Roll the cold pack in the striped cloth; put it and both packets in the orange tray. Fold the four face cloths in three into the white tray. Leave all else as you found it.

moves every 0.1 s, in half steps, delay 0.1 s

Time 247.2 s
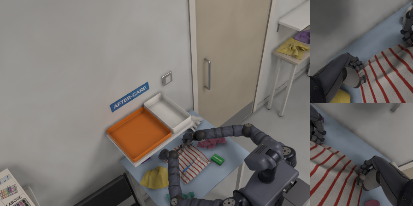C545 R507938562490599498437495578019t516533623i521564625m504568624r487564621l473566609e608888544 L470938535504600509563505422023t516469623i521432625m504430624r488432622l472430609e485898431

R500506500500500500500i500498500m500498500r500498500 Lt501491498i500506499m500505500r500503500l500504500
Rt500504499i500496499m500497500r500498500l500498500 L500504500502500500500t501494499i500504499m500504500r500504500l500504500
R502506498500500500500t500506499i500496499 Li500504499m500503500r500504500l500504500
Rt501513496i500493498m500496499 Lm500503500r500504500l500503500
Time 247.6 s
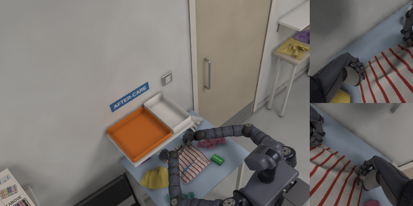C545 R507938562490599499437495578016t516533623i521562625m504565624r487562622l473563609e609888544 L470938535503599510563505422004t516458621i521441623m504437624r488437622l472436609e485898430

R500504500502500500500t501515495i500492498m500495499r500498500l500499500 L500504498500500500500t500498499i500502500r500503500l500503500
R500504500t502517493i499490497m500494499l500498500 Lt500496498i500503499m500503500
R500504500502500502500t502515494i499491497m500494499r500497500l500497500 L500502498502500502500t500495498i499504499r500502500l500502500
Rt502517492i499488496m500494499 Lt501487494i499509497m500504499
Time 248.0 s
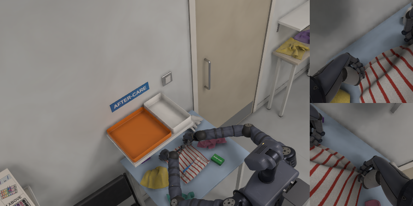C545 R507938562489599500437494577000t516544620i521557623m504560623r487560622l473562609e609888544 L470938535503599510563506422000t517456620i521442623m504441623r488441622l472440609e485899430

R502504500502500502500t503519490i500486495m500494498r500497500l500497500 L500502500502500502500t502485493i499511497m500504499l500501500
Rt503521489i500485494m500494498 Lt503480490i500514495m500505499r500502500l500502500
R502504498502500502500i499484494m501493498r500497500l500498500 L500502500504500502500t503482491i500515494m500505499
Rt503522489l500498500 L500502500t503484491i499516493m501506498r500503500l500503500
